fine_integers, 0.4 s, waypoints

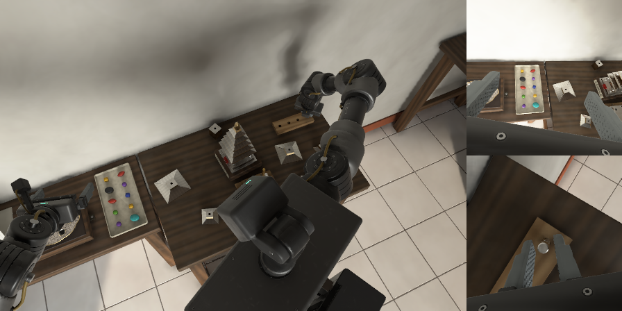R 335 -737 835, 9 -34 -94, -97 -26 0, 25. L 554 163 1317, 55 -52 -65, -69 -73 0, 110. Base. Camera 21 151 2095, 31 -36 -88, -78 -62 -2
33498,-73730,83511,22984,-17586,4170,2546,55384,16289,131690,24240,-9634,11101,11000,0,0,0

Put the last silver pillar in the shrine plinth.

33494,-73764,83359,22982,-17579,4187,46,55368,16268,131688,24244,-9634,11092,11000,-1,0,-4
